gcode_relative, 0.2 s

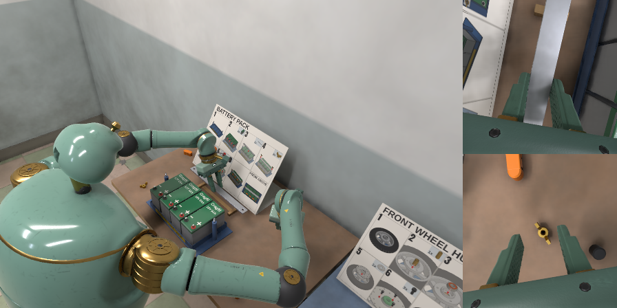R 577 -378 845, 30 8 -95, 25 -97 0, 42. L 606 -55 849, -9 -33 -94, -96 26 0, 25. Base. Camera -185 -624 1800, 66 42 -62, 55 -84 2

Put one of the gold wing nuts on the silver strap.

T2 G91 G1 X-4.9 Y1.9 Z33.8 A0.0 B0.0 C0.0 S15.3
